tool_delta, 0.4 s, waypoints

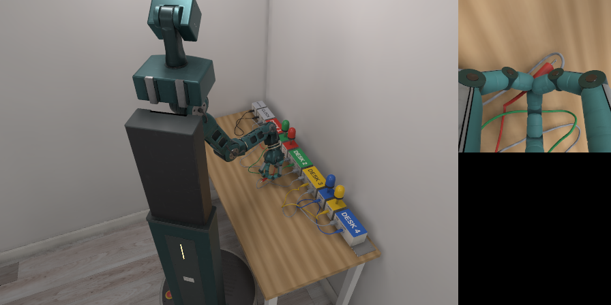R 135 1225 1175, -28 92 -27, -85 -11 51, 0, tips 0 -10 137, 5 3 134, -9 5 137. Base. Camera 1287, -3 67 74, 100 4 0

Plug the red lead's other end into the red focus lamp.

R480524495477480551505t500517487i484491485m521488479 B500500499
